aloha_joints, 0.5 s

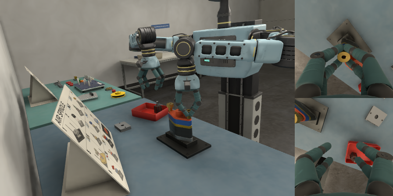R joints 100 39 -87 106 100 -97 138, 443 -120 1062, 0 0 -100, 33 -95 0, 50, tips 18 -33 131, 19 33 131, -19 33 131, -19 -33 131. L joints 89 36 -83 96 -90 97 11, 486 127 1012, 0 0 -100, 65 -76 0, 0, tips 19 6 132, 19 -8 132, -19 -11 132, -19 12 131. Torso joints 712. Base. Camera 1025 597 1297, -58 -76 -30, -77 63 -11
[1.550, 0.630, -1.442, 1.680, -1.576, 1.686, 0.189, 0.00, 0.019, 0.006, 0.132, 0.019, -0.008, 0.132, -0.019, -0.011, 0.132, -0.019, 0.012, 0.131, 1.743, 0.682, -1.513, 1.841, 1.743, -1.693, 2.414, 0.45, 0.018, -0.033, 0.131, 0.019, 0.033, 0.131, -0.019, 0.033, 0.131, -0.019, -0.033, 0.131, 0.712, 0.000, 0.000, 0.000]

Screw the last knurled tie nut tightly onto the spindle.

[1.552, 0.627, -1.444, 1.678, -1.573, 1.687, -0.259, 0.00, 0.018, -0.023, 0.110, 0.019, 0.032, 0.096, -0.019, 0.033, 0.097, -0.019, -0.031, 0.098, 1.746, 0.681, -1.514, 1.840, 1.745, -1.694, 2.413, 0.45, 0.019, -0.034, 0.131, 0.019, 0.034, 0.131, -0.019, 0.033, 0.131, -0.019, -0.033, 0.131, 0.711, 0.000, 0.000, 0.000]
